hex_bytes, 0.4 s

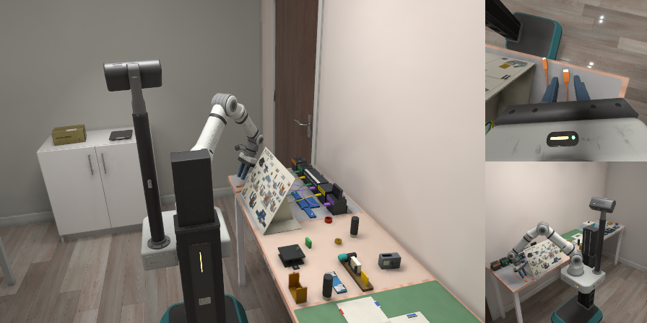R -34 839 1777, -38 90 -23, -52 0 86, 30. Base. Camera 900, -1 39 92, 100 3 0

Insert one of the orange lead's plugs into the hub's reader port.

7D77FF888800800800B9D800800800
